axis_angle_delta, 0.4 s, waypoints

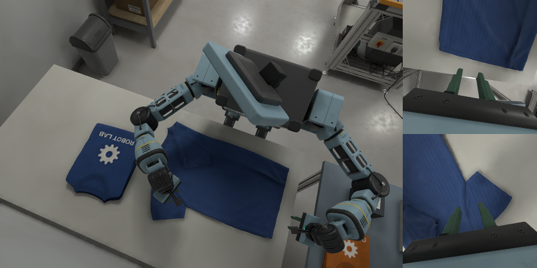R 569 -211 105, 2 18 -98, 96 -27 -3, 39. L 487 307 104, -21 -30 -93, -98 -1 22, 33. Base. Camera 720 -62 1159, -41 -12 -91, -37 93 4

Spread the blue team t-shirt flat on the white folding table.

right position: 5.4 -2.1 1.8; rotation: 0.14 -0.05 0.99 22.5
left position: 5.2 -2.6 1.8; rotation: 0.15 -0.99 -0.06 9.0; gripper: 3.6
base: 0.0 0.0 0.0
